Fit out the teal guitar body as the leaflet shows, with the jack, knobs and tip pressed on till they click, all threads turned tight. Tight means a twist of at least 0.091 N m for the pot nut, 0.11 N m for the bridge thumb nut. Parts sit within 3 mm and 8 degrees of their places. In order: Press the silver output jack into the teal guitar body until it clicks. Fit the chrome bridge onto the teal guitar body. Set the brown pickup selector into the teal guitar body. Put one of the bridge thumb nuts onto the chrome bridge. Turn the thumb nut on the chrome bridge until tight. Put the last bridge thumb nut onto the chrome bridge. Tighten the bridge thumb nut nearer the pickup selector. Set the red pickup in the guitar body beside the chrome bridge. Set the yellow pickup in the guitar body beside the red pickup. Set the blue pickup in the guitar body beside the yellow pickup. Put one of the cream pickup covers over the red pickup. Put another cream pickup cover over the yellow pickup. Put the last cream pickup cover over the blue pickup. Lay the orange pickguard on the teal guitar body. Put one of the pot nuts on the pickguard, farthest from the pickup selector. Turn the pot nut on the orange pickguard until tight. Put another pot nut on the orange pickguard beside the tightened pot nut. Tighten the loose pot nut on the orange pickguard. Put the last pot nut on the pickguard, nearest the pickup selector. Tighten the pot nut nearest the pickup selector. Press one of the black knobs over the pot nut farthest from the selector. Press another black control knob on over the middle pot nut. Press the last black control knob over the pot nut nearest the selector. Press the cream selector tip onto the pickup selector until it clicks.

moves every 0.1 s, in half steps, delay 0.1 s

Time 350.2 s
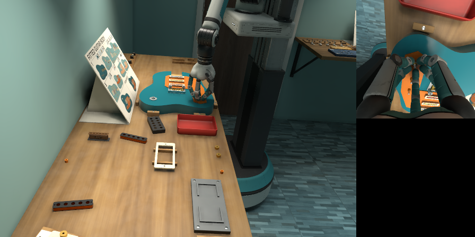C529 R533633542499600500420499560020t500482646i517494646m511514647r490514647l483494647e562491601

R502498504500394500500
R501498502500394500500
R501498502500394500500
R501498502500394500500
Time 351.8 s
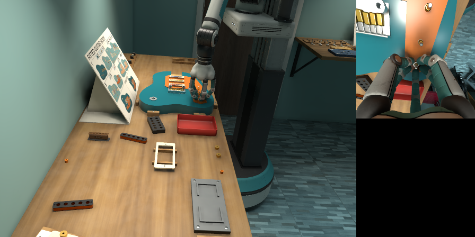C529 R533633542499600500585501447020t500482646i517494646m510514646r490514647l483494647e563491601

R501498502500394500500
R501500502500394500500
R501500502500394500500
R502500504500394500500
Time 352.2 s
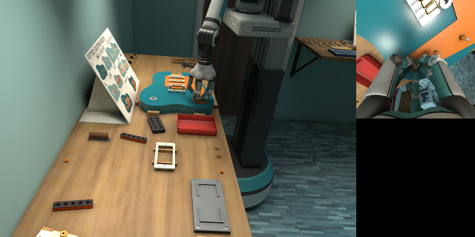C529 R533633542500600500599500512020t500482646i517494646m510514646r490514647l483494647e562491600

R502500504500394500500
R501500502500418500500
R501498502500460500500
hold
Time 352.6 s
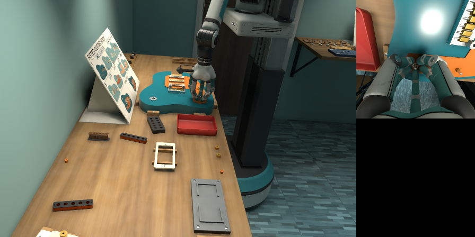C529 R533633542500600500567500574020t500482646i517494646m510514646r490514647l483494647e562492600

hold
hold
R504502503t500503500i497501500m498497500r502497500l503501500
R504504503t500505500i496501500m497496500r503496500l505502500
R502506504i496502500m497496500r503496500
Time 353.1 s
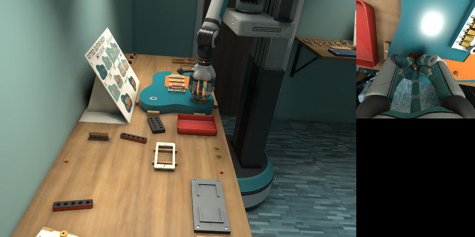C529 R533633542500600500564500577015t500485647i515495647m509512647r491512647l485495647e562492600

R502508504t500505500i495502500m497496500r503496500l505502500
Rt500506497i491503495m494493495r505492495l509503495
R502510504500506500500t500506497i491503495m494492495r505492495l509503495
R502510504500542500500
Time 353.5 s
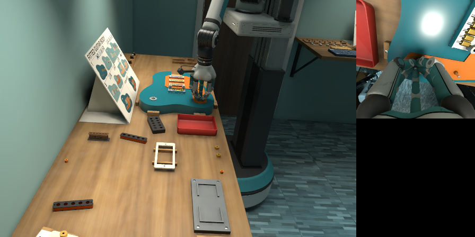C529 R533634542500600500565500576004t500489645i510497645m505508645r495508645l490497645e562492600

R502508504500582500500t500504498
R499508503500602500500t500503499i493503497r504494497l507501497
R499508503500606500500i492503496m494494496r504492496l509501496
R500508504500606500500t500505498i491504495m492493495r504491495l510500495
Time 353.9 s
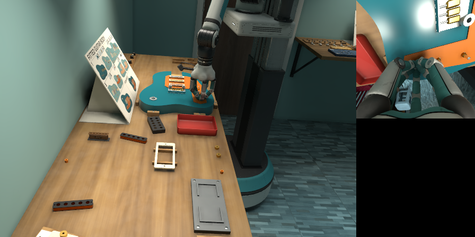C529 R533633542500600500598500521004t500491645i509495645m508506645r497510645l491500645e562492600

R500510504500606500500t500506497i490505494m491492494r504489494l511500494
R500510504500606500500t500507496i489506493m490492492r504488493l512500493
R502510504500608500500t500508495i488507492m488492491r504487492l513500492
R502510504500608500500
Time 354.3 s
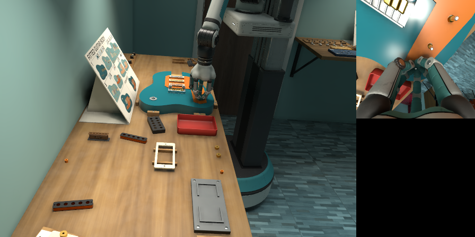C529 R533633542500600500590500456004t500491645i509495645m509504645r499510645l490501645e562492600

R500510504500606500500t500507496m489493493r503488493l513499493
R500510504500606500500i489506493
R500510504500608500500
R500510504500608500500
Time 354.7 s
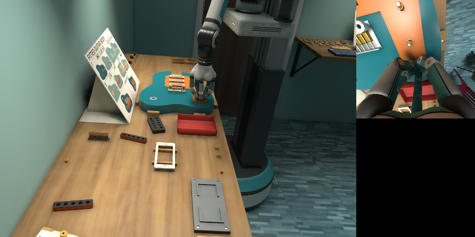C529 R533633542500600500534500406005t500491645i509494645m510504645r502511644l490505644e562492600

R500510504498608501500l512494494
R503510505500608500500
R503510505500606500500
R503510505500606500500
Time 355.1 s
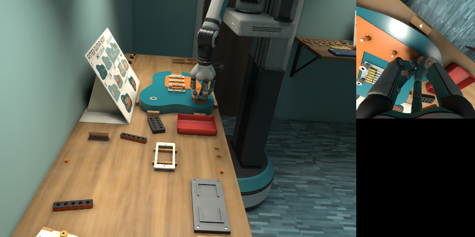C529 R533633542500600500450500414004t500491645i509494645m510504645r501510644l491505644e562492600

R503510505500588500500
R502510504500548500500
hold
Rl512495494
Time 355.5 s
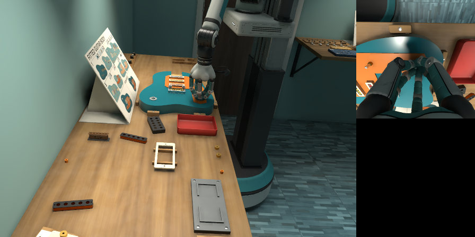C529 R533633542500600500420500439005t500490645i510493646m510504645r502511644l491506644e562492600

Rt500508495i487508492m488493492
R501498502500500500500r501487493
hold
hold
hold
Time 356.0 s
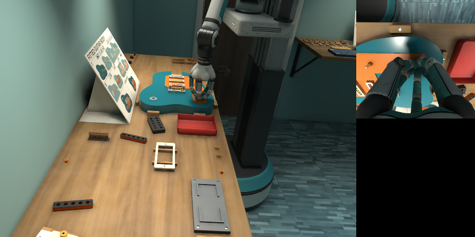C529 R533633542500600500420500439003t500490645i509495646m508504645r499508644l492502644e562492600

hold
Rt500507496i491505494m492494494r502492495l508499495
Rt500502499i497502498m496499499r501497499l502499499
Rt500497500i503500500m501503501r496502501l495498501
R501500502t500496500i505500500m502504501r495503501l495498501
Rm502504500l494498501
